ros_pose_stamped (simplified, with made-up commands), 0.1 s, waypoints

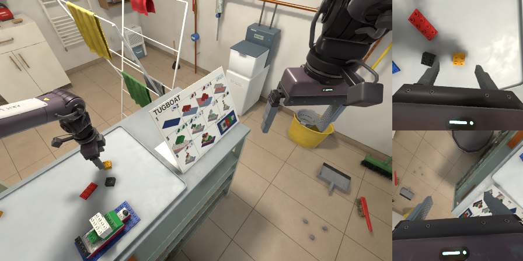R 388 -217 424, 0 0 -100, 0 100 0, 110. L 554 361 81, -1 0 -100, 95 30 -1, 76. Base. Camera 136 -3 702, 66 -3 -75, -4 -100 0
right_pose: {position: {x: 0.3878, y: -0.2174, z: 0.4238}, orientation: {x: 0.000, y: -1.000, z: 0.000, w: 0.001}}
right_gripper: {position: 0.1100}
left_pose: {position: {x: 0.5537, y: 0.3613, z: 0.0805}, orientation: {x: -0.593, y: -0.805, z: 0.003, w: 0.002}}
left_gripper: {position: 0.0758}
base: {forward: 0.0000, left: 0.0000, turn_left: 0.000}

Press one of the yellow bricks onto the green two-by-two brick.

right_pose: {position: {x: 0.3868, y: -0.2172, z: 0.4241}, orientation: {x: 0.000, y: -1.000, z: 0.000, w: 0.000}}
left_pose: {position: {x: 0.5547, y: 0.3614, z: 0.0676}, orientation: {x: -0.593, y: -0.805, z: 0.000, w: 0.000}}
base: {forward: 0.0004, left: -0.0003, turn_left: 0.000}
